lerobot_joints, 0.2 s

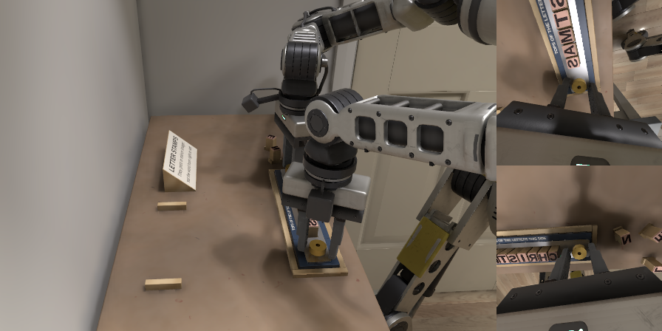R joints 28 62 -42 128 -115 97 67, 321 -262 33, 0 0 -100, -24 -97 0, 35. L joints 86 2 -104 83 -92 76 -58, 412 -56 33, 0 0 -100, -66 75 0, 35. Torso joints 386. Base. Camera 751 329 468, -42 -75 -51, -88 48 2
{"right_j1.pos": 28.2, "right_j2.pos": 62.2, "right_j3.pos": -41.7, "right_j4.pos": 128.2, "right_j5.pos": -115.4, "right_j6.pos": 97.3, "right_j7.pos": 66.7, "right_grip.pos": 31, "left_j1.pos": 86.0, "left_j2.pos": 2.5, "left_j3.pos": -103.9, "left_j4.pos": 82.6, "left_j5.pos": -92.4, "left_j6.pos": 75.6, "left_j7.pos": -57.9, "left_grip.pos": 32, "t1.pos": 386.4, "forward.pos": 0.0, "left.pos": 0.0, "turn_left.pos": 0.0}

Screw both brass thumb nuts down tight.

{"right_j1.pos": 30.9, "right_j2.pos": 63.5, "right_j3.pos": -45.2, "right_j4.pos": 128.3, "right_j5.pos": -114.6, "right_j6.pos": 95.6, "right_j7.pos": 38.1, "right_grip.pos": 31, "left_j1.pos": 85.6, "left_j2.pos": 2.6, "left_j3.pos": -103.4, "left_j4.pos": 82.5, "left_j5.pos": -92.8, "left_j6.pos": 76.1, "left_j7.pos": -28.5, "left_grip.pos": 32, "t1.pos": 386.4, "forward.pos": -0.1, "left.pos": 0.0, "turn_left.pos": 0.0}
